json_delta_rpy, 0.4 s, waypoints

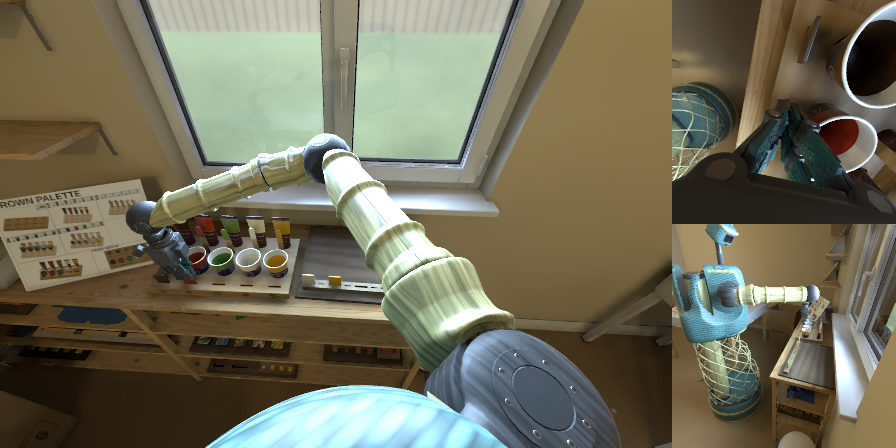R 798 37 85, -1 -1 -100, 77 -64 0, 4. Base. Head -37 42. Camera 117 -50 740, 60 -44 -67, -60 -80 0

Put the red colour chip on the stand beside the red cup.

{"arm": {"position": {"x": 0.2, "y": -0.4, "z": -10.7}, "rotation": {"roll": 0.1, "pitch": -0.1, "yaw": 0.0}, "grip": 0.00}, "base": {"forward": -0.1, "left": 0.1, "turn_left": 0.0}}
